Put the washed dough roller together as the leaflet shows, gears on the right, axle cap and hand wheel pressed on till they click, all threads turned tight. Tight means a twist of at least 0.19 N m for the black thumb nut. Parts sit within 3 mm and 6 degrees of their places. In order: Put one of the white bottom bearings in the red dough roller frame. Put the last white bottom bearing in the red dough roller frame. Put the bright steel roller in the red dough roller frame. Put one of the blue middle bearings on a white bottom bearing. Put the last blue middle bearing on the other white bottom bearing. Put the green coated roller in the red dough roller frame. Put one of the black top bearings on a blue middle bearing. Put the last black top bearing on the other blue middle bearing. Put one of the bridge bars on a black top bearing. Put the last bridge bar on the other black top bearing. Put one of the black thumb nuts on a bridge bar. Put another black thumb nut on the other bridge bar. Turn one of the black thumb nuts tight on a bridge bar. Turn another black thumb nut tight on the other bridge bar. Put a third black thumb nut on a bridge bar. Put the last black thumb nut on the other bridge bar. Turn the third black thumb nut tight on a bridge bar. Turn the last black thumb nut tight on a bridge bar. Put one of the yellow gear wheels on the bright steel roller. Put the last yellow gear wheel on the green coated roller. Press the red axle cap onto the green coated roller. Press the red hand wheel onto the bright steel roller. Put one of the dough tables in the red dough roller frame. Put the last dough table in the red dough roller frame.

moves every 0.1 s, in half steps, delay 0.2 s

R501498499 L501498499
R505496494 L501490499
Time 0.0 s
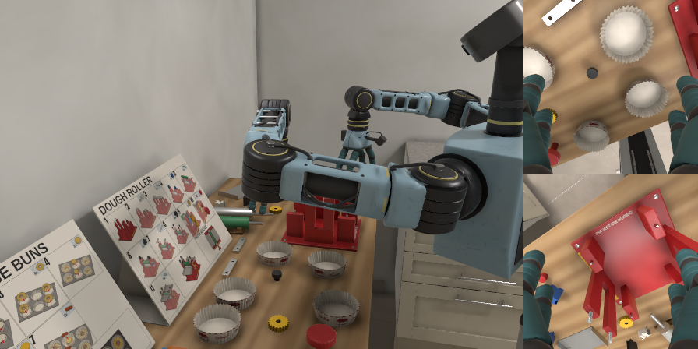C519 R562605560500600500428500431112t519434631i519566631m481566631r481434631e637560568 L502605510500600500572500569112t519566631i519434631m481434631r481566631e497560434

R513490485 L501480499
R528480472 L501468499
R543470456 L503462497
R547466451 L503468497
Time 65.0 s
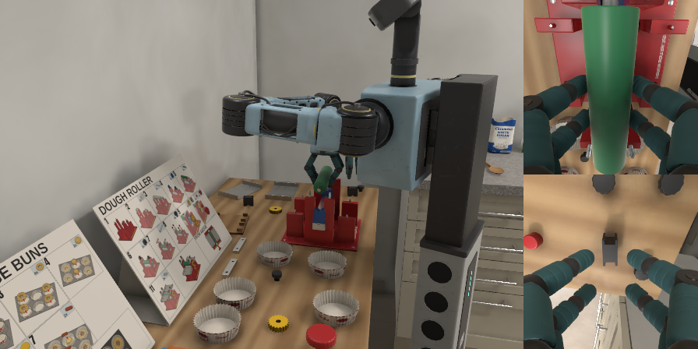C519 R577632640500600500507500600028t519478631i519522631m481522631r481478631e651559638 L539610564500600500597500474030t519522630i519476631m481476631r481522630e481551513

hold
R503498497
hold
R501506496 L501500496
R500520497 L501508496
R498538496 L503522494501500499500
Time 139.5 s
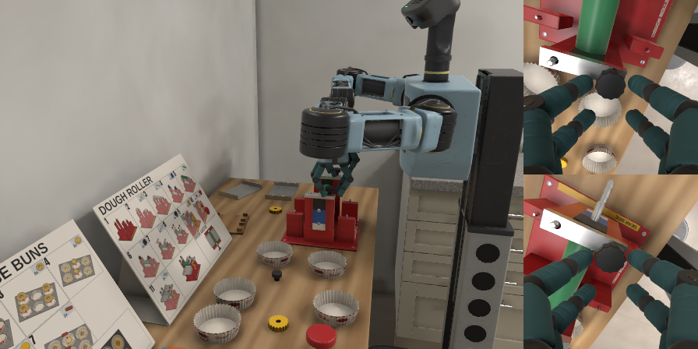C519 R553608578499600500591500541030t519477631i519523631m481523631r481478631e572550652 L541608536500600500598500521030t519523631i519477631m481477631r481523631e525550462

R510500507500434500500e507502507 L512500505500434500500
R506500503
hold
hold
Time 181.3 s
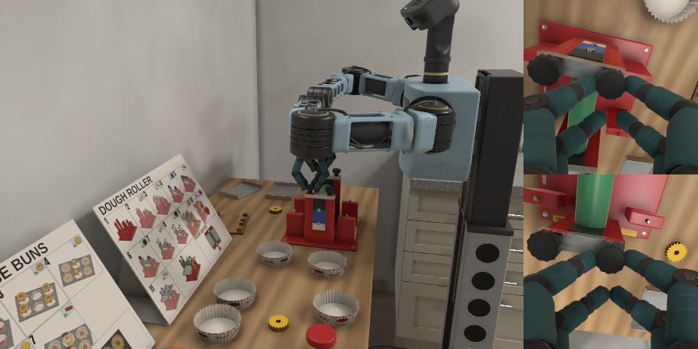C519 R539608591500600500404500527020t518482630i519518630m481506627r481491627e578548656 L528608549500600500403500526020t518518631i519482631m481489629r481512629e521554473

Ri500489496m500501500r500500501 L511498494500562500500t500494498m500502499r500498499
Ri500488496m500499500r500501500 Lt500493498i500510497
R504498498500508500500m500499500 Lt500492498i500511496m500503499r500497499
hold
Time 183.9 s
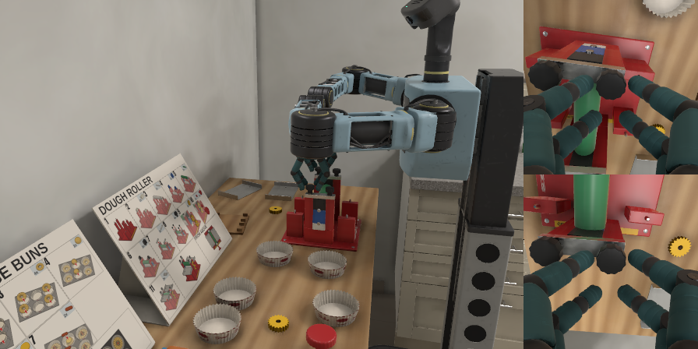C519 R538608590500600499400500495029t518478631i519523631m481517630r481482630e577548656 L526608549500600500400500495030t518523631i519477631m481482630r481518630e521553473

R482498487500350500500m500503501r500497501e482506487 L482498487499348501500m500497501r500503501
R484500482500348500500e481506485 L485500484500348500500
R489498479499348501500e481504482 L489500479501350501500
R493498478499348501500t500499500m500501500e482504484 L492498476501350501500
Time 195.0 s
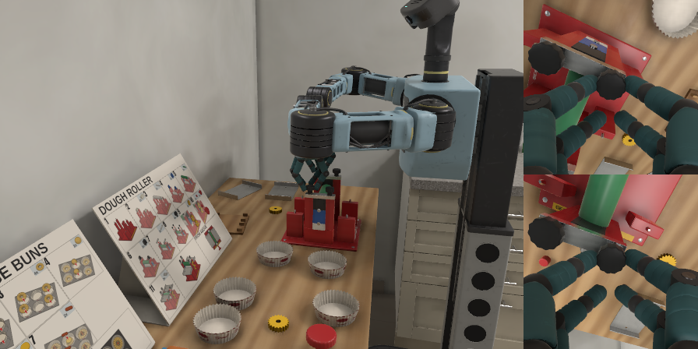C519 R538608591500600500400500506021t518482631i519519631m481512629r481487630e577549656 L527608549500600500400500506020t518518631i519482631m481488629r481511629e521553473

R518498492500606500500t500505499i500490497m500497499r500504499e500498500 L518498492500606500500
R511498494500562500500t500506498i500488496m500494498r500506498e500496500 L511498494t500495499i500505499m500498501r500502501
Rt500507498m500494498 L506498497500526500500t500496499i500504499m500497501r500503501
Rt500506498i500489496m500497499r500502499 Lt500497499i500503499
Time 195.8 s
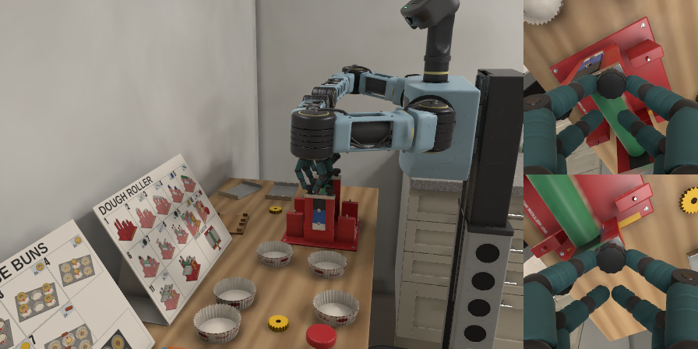C519 R541608589500600500426500567020t518482631i519518631m481509628r481490628e577548656 L530608548500600500426500567021t519519631i519482632m481484630r481515630e521553472

Rt500499500i500501500m500499499r500501499 Lt500501500i500499500m500500501r500500501
R499498501500468500500t500497500i500503500m500501499r500499499 L499500501500468500500t500503500i500497500m500498500r500502500
R492500506500420500500t500495500i500505500m500504500r500496500 L492500506500420500500t500505500i500495500m500495500r500505500
R485500508500380500500t500497500r500496500 L485498508500380500500
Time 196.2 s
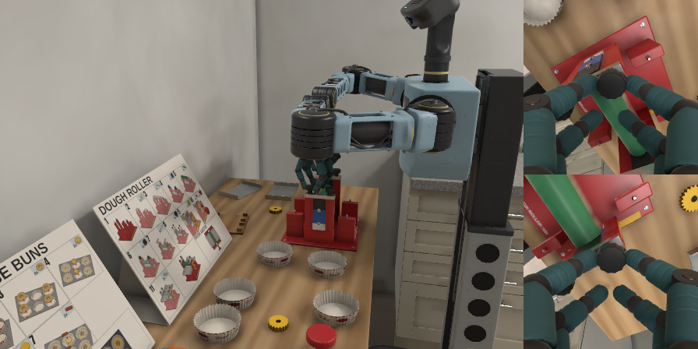C519 R541608589500600500426500567024t518481631i519521632m481510628r481490628e577548656 L530608548500600500425500567024t519520632i519480632m481484630r481516631e521553472

R480500507500360500500i500501500m500506501r500494501e494502495 L480498507500360500500t500502500m500496500r500505500
R479500502500352500500m500507502r500493502 L477498501499352501500m500497501
R477498498500350500500m500508502r500493502 L479500497499350501500t500499500r500503501e500496500
R480500492500350500500t500499500m500506502r500494502e490498493 L478500491499350501500m500498501e501494493
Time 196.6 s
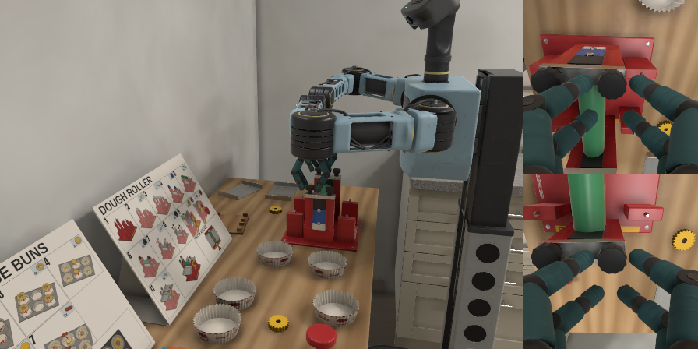C519 R538608590500600500400500505030t518478631i519524632m481516629r481484629e577549656 L527608549500600500400500505032t519524632i519476632m481479630r481521630e521554473

R481498488500350500500m500504501e482506487 L481500488500350503500i500501499e505494488
R485500484500348500500e482508484 L484500485501350501500m500499500e502498486
R485498481500348500500m500502500r500498500e481508482 L486498482501348501500e503498481
R491498478500348500500e481506482 L491498478500348500500e505500480
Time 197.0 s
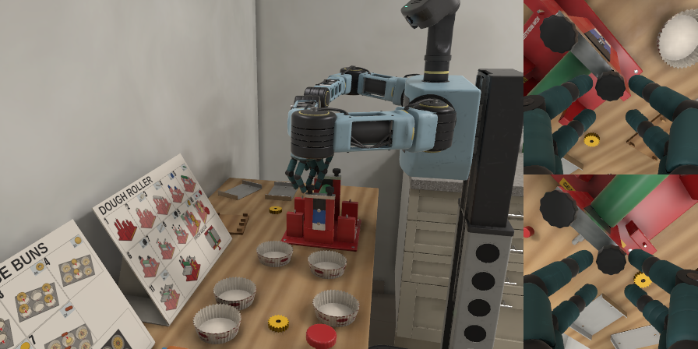C519 R535608589500600500428500431030t518477631i519523632m481522631r481478631e575549654 L524608548500600499428499431030t519523632i519477631m481477631r481523631e521553472

R495500476500350500500e482506484 L495498476500350500500e506498478
R500500476500350500500e484506485 L502498474500350500500e508498480
R506500476500350500500e485504487 L506498476500350500500e509498476
R510498477500350500500e488504489 L510498477499350501500e507498477
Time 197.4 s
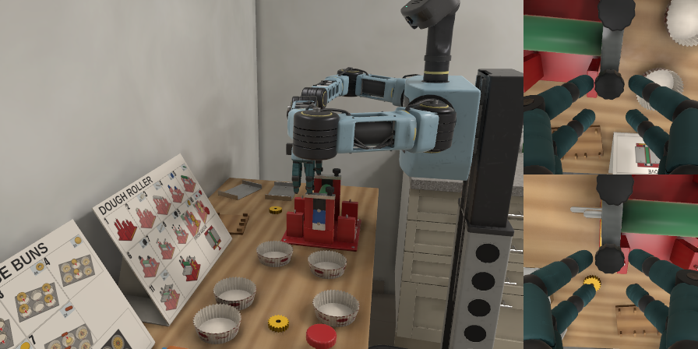C519 R533608586500600500501500400030t518477631i519523632m481523631r481477631e572550651 L522608544500600500501500400030t519523632i519477631m481477631r481523631e522553468

R516498479500350500500e491504492 L513498480499348501500e506498484
R519498482500348500500e494504495 L518500484499348501500e505498486
R521500486500348500500e497504497 L521500486500348500500e505498488
R522500491500350500500e501502501 L525500490501350501500e504498487
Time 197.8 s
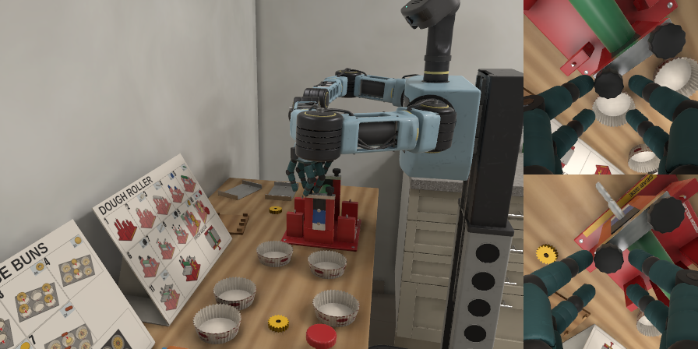C519 R535608582500600500574500432030t518477631i519523632m481523631r481477631e570551650 L524608541500600499574499433030t519523632i519477631m481477631r481523631e523552465

R524500495500358500500 L525498493500358500500e503498494
R518498498500394500500 L520498496499394501500
hold
hold
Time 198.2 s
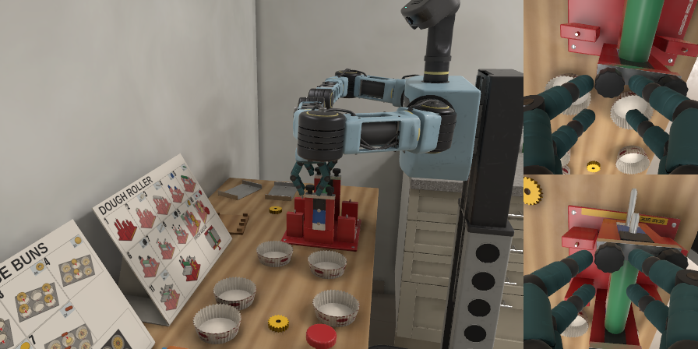C519 R538608581500600500600500502030t518477631i519523632m481523631r481477631e570551650 L527608540500600500600500502030t519523632i519477631m481477631r481523631e524552463

L503500500500492500500
R503500500
hold
R503500500500498500500t500505500i500494499m500496500r500505500 Lt500494500i500504501m500505500r500494500
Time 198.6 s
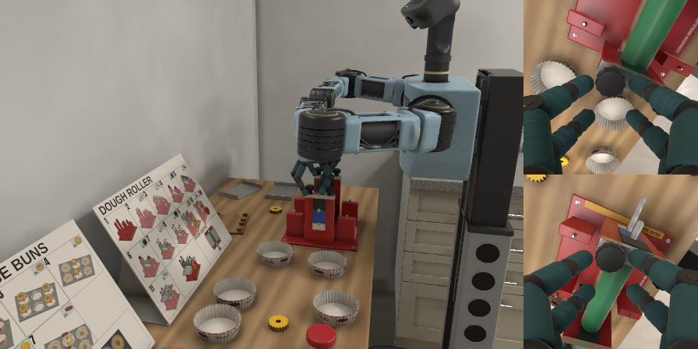C519 R539608581500600500599500513030t518477631i519523632m481523631r481477631e570551650 L527608540500600499599500514030t519523632i519477631m481477631r481523631e524552464

R503500500500492500500 L503500500500492500500
R504500501499486501500t500505500 L503502503503486500500i500505500m500505500
R504500501499486501500t500501500i500499500m500500501r500501500 L503502503503486500500t500496499i500504499m500504499r500496499
R503500500499498501500t500507497i500488496m500490497r500511496 L501500501501498501500t500498499m500502500r500499500
R496500499499540499500t500514494i500477490m500479491r500521491 L494500500500542500500
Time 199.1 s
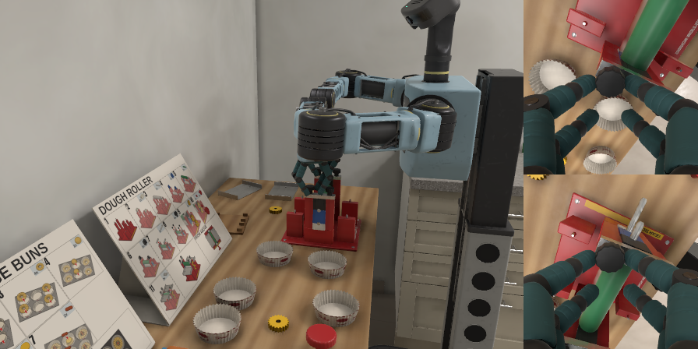C519 R539608581500600500598500518022t518481631i519519631m481520631r481481631e571551651 L528608540500600500598500518022t519519632i519481632m481482631r481518631e524552463

R487500499499588499500t500517493i500474488m500476489r500524489 L486500501500588500500t500498499
R482500502500624500500t500515494i500477489m500485493r500514493 L480500504500624500500t500497499i500504499
R480500507500642500500t500514495i500478491m500492497r500508497e496494496 L480500507500642500500e499500507
R481500512500648500500t500513496i500480492m500494498r500505498 L481498512500648500500e495496512
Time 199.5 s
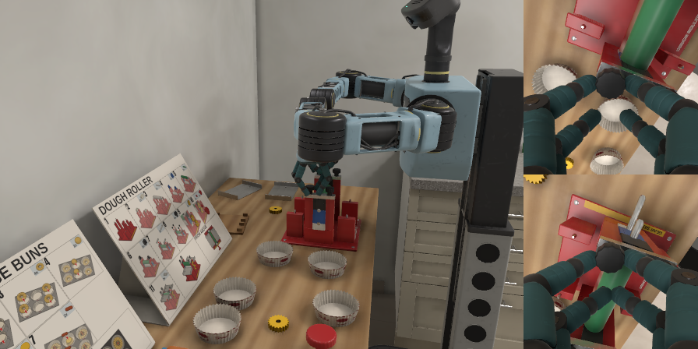C519 R538609581500600499600500494018t518482630i519517630m481506626r481495626e570552650 L526609540500600500600500494022t519519631i519481631m481483631r481517631e524553463

R484498515500650500500t500512496i500482493m500496498r500504498 L485498516501650501500t500496499i500504500
R488498519500652500500t501511497i500484494m500497499r500502499 L488498519501650501500i500505499
R491498522500652500500t501509497i500486495m500499500r500501500 L491500522501652501500
R497500524500650500500i500487495m500500501r500500501e512498511 L497500524499652501500t500496499i500506499e490500523
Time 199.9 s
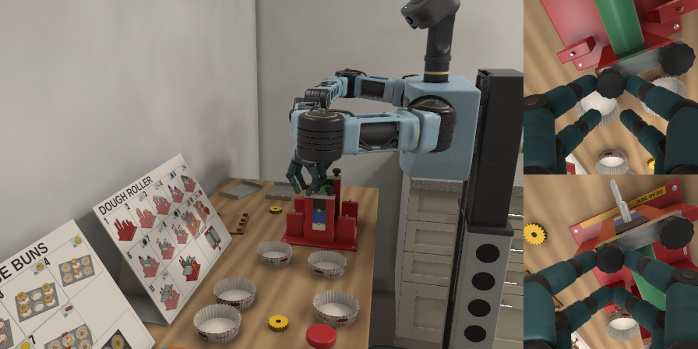C519 R534609583500600500566500425019t518482630i519517631m481507627r481494626e571551650 L523609541501600500566500425021t519519631i519481632m481483631r481517631e523553465

R502500524500650500500t500508498i500488497m500501501r500499501e513494512 L501500525499652501500t500495499
R508500524500650500500t500507498i500489496m500502500r500498500 L508498524500650500500
R512500522500652500500t500506499i500491497m500503501r500497501 L512498522500650500500i500506498
R516500520500652500500t500505499i500492497m500504501r500496501 L516498520501650501500i500507498
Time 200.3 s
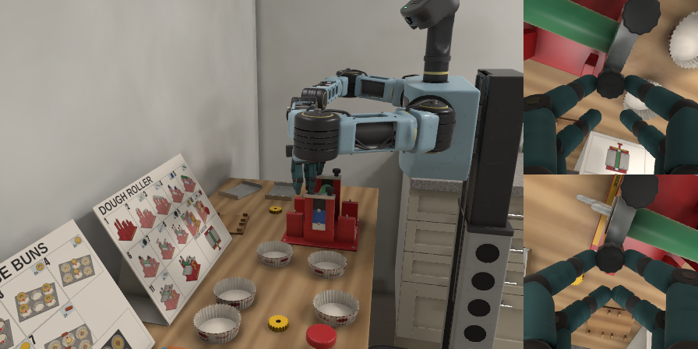C519 R533609586500600500490500400019t519482631i519518631m481508628r481493628e573550652 L522609545500600500490500401021t519518631i519481632m481483631r481517631e522553469

R521500516500652500500e518496516 L519500518501652501500e495500517
R523500513500650500500i500493498r500497501e518496516 L523500513501652501500
R526500507500650500500t500504499m500502501e516492515 L526500507500652500500t500494498i500508497
R527500503500650500500i500492498e513494512 L527500503500650500500
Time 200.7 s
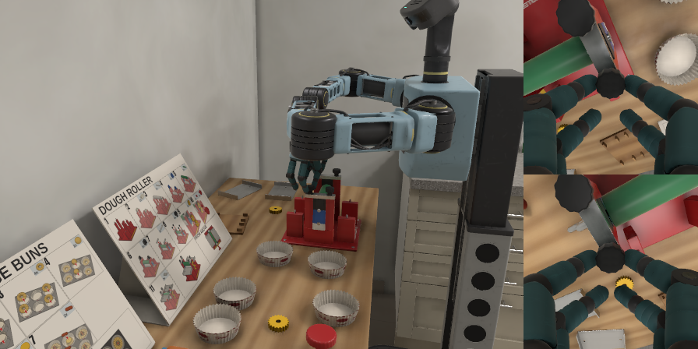C519 R535609590500600500421500439020t518482631i519518631m481512629r481489628e576550655 L524609548500600500421500439021t519518632i519481632m481483631r481517631e521553472

R527500497500650500500e510496509 L528500499500650500500
R525500493500652500500e506498505 L525498493500650500500i500508497
R524500489500644500500e503496503 L524498489500644500500t500493498
R517498491500606500500 L518498489500606500500
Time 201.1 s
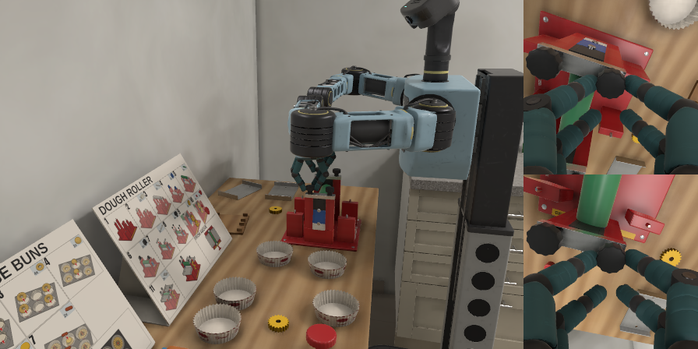C519 R539609591500600500401500516020t518482631i519519631m481513629r481488629e578549657 L527609549500600500401500516020t519518631i519482631m481483631r481517631e521553473

Li500509497
R506500497500526500500 L504498496500526500500
R503500497 L503498497t500492498
hold
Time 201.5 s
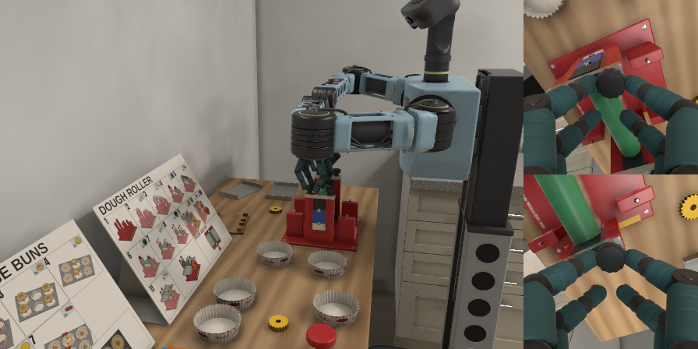C519 R541609590500600500424500565020t518482631i519519631m481513630r481488629e578548656 L530609548500600500424500565020t519518631i519482631m481483631r481517631e521553472

Ri500493498 Lt500492497
Li500510497
Rt500502499i500494498 Lt500498498i500504497m500494500r500506500
R503500497500508500500t500501500i500498500 L503498497500506500500t500499498i500503497
R503500497500506500500t500499500i500501500m500501500r500499500 Lt500500498i500502497
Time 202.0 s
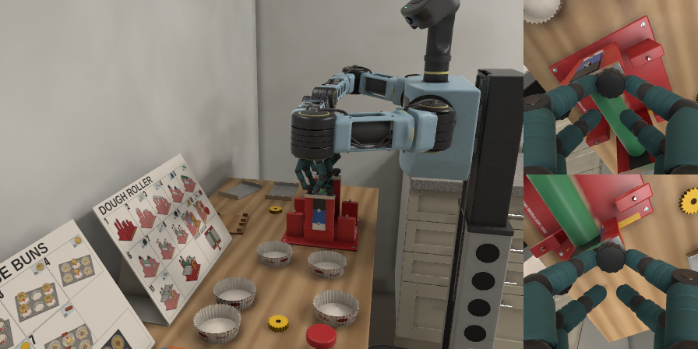C519 R541609590499600500426500567021t518482631i519519631m481513630r481488629e578548656 L530609548500600500426500567021t519518631i519482631m481482631r481518631e521553472

R499500501500468500500t500497500i500503500m500504500r500496500 L497498500500468500500t500500499i500502498
R492500506500420500500t500495500i500505500m500505500r500495500 L490498505500420500500t500500499i500501499
R485498508500380500500t500497500 L485498508500380500500t500501500i500500499
R480498507500360500500t500498500i500502500m500505501r500495501e494504495 L480500507500360500500i500499500
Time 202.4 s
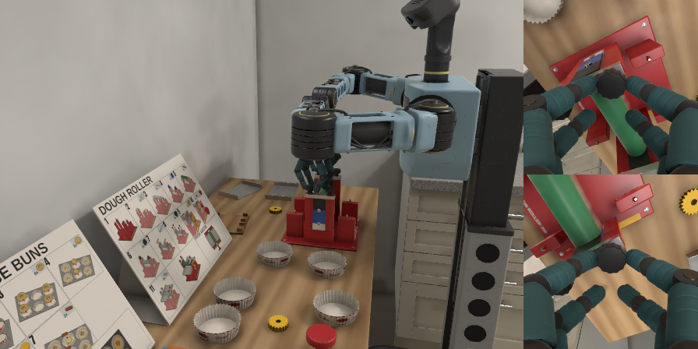C519 R541609590499600500418500557027t518479631i519522631m481516630r481485629e578549657 L529609548501600500418500557023t519520630i519481629m481477631r481523631e521554472

R479498502500352500500m500504501r500495502e491500492 L479500502499352501500t500501501i500498501e497496503
R479500497500350500500m500504501r500495502 L477500498499350501500t500502501i500498501e500496500
R480500492501348501500m500503501r500496501 L480498492499350501500i500497502e501494496
R481500488501350501500 L481498488500350500500e504494487
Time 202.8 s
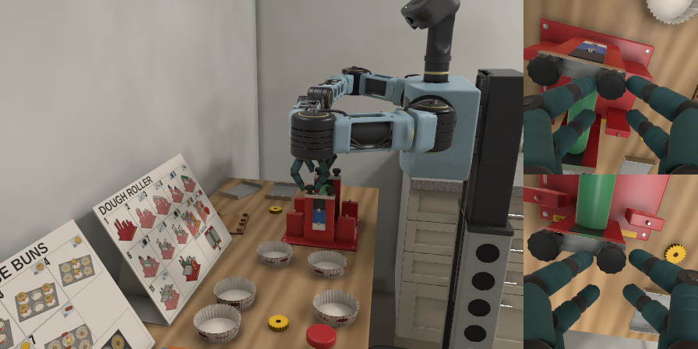C519 R537609590500600499401500484031t518477631i519524632m481521630r481480631e577549656 L526609549500600500401500484026t519521631i519479630m481477631r481523631e521554473

R482498484501350501500 L485500484500350500500
R486498479500350500500m500501500 L488500481500348500500
R491498478500348500500e481502482 L491498478500348500500
R496500478500348500500 L495498476500350500500
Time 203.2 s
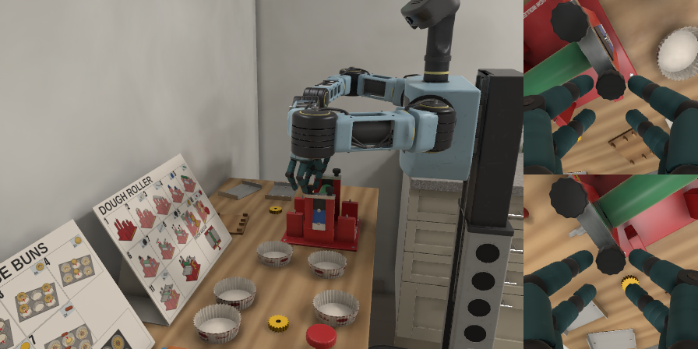C519 R534609588500600500444500417031t518477631i519524632m481522631r481478631e574550654 L523609547500600500444500417029t519522631i519477631m481477631r481523631e521553471

R502500477500348500500 L500498476500350500500
R506500476500350500500 L506500476500350500500
R510498477499350501500e488504489 L510500477500348500500e509496481
R513498480499350501500e490504491 L513500480500348500500e509494481
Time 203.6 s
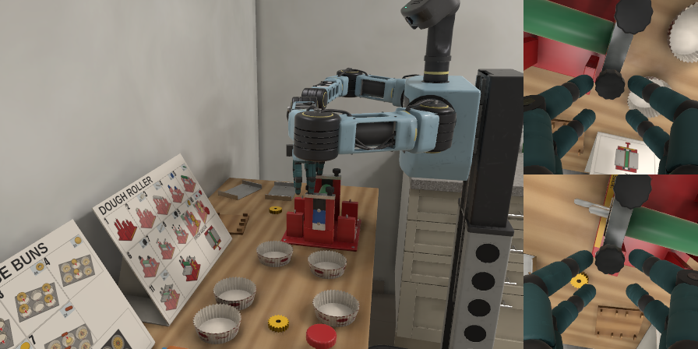C519 R534609585500600500522500402031t518477631i519524632m481523631r481477631e571551651 L522609543500600500522500402029t519522631i519477631m481477631r481523631e523553467

R519498482499350501500e494500495 L518498484500350500500e508492483
R522500485500350500500e497502497 L521498486500350500500e504498490
R524500492501350501500e500502500 L525498490500350500500e503500494
R524500495500356500500e503504503 L524500495500356500500e500500497
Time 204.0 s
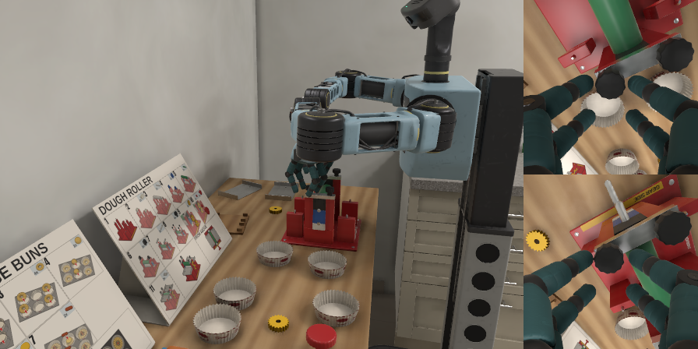C519 R536609582500600500586500449031t518477631i519524632m481523631r481477631e570551650 L524609541500600500586500449029t519522631i519477631m481477631r481523631e524552464

R518500498500394500500 L520500496500394500500e501496499
R511498499500438500500 L511500499500438500500e500498497
hold
R503498500 L503498500
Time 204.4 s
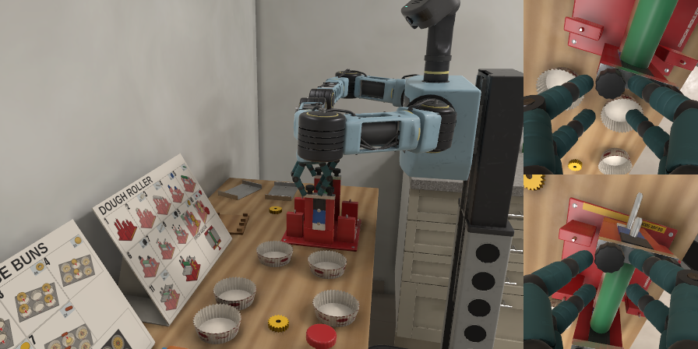C519 R539609581500600500599500510031t518477631i519524632m481523631r481477631e571552650 L527609540500600500600500510029t519522631i519477631m481477631r481523631e524552463

hold
hold
R503500500500492500500t501505500i500494499m500495500r500504500 L503500500499492499500t500496500i500506500m500505500r500494500
R504502501500486500500 L504500498499486499500
Rt500505500i500494500m500495500r500504500 L504500498499486499500t500496500m500505500
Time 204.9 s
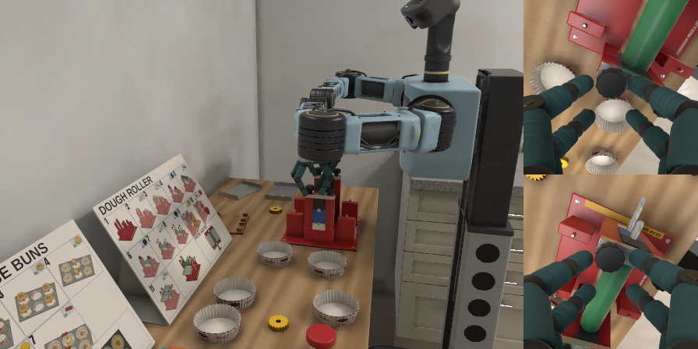C519 R539609581500600500599500514030t518477631i519524631m481523631r481477631e571551650 L527609540500600500599500514029t519522631i519477631m481477631r481523631e524552463

R503500500500500500500t500502499i500496499m500496499r500504499 L503500500500498500500t500496499i500507498m500507498r500493498
R496500499500542500500t500509496i500487495m500488495r500513495 L497500500500542500500t500490496i500517493m500516493r500484493
R487500499500588500500t500515494i500478490m500480491r500521491 L489500501500588500500t500487495i500522490m500519491r500480491
R482500502500624500500e497494497 L483498504500624500500t500489496i500519492m500512494r500488494
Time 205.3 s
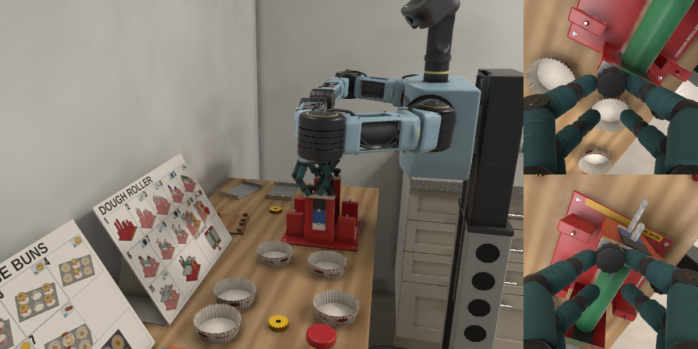C519 R539609581500600500598500518022t519481631i519519631m481517630r481483630e571552650 L528609540500600500598500518021t519519631i519481631m481485630r481515630e524552464

R480498507500642500500t500515495i500478491r500511495 L480498507501642499500m500506498r500494498e498500509
R484498512501648501500t500513495i500480492m500493497r500506497 L482498511501648499500i500518493m500505499r500495498e496496510
R485498516501650501500t500512496i500482493m500495498r500505498 L485498516503652500500t500491497i500517494m500504499r500497499
R488498519501650501500t500511497i500483494m500496499r500503499 L488498519501652501500i500515494m500502499r500498499
